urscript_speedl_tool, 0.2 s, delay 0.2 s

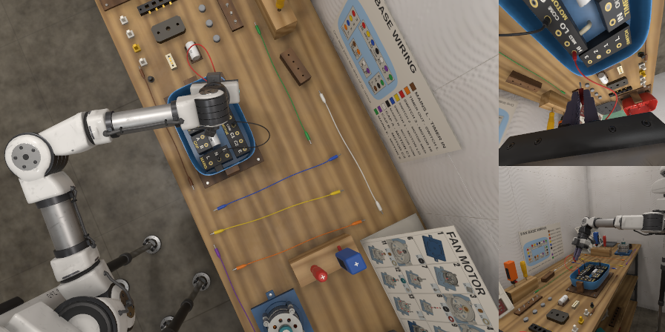R -80 911 299, -3 86 51, -100 1 -7, 9. Base. Camera 1943, 0 100 9, 100 0 0

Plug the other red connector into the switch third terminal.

speedl(in_tool([0.073, 0.039, 0.095, 0.17, -0.57, 0.21]), a=5)
rq_move(255)
set_base([0.000, 0.000, 0.00])
